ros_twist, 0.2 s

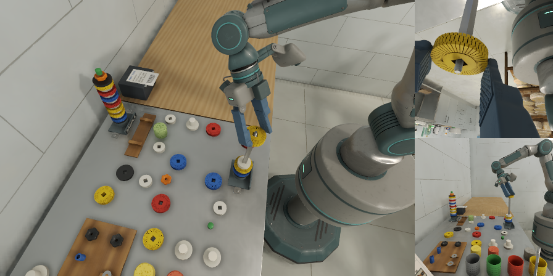R 382 214 253, -56 17 -81, -41 -91 9, 56. Camera 384 591 714, 21 -51 -83, -90 -44 4

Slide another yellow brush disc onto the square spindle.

twist: {linear: {x: 0.000, y: 0.003, z: -0.045}, angular: {x: 0.00, y: 0.00, z: 0.00}}
gripper: {position: 0.042}
